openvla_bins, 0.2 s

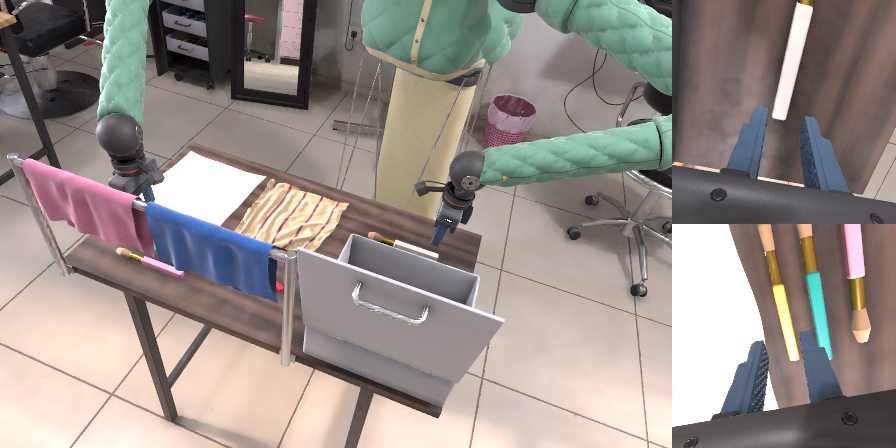R -445 -30 1143, 1 75 67, -35 63 -70, 28. L 246 29 1182, -19 68 71, 35 -63 70, 28. Camera 1653, 10 -72 -69

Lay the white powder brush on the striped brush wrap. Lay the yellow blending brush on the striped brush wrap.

136 154 146 133 118 139 64 127 151 147 122 138 117 65
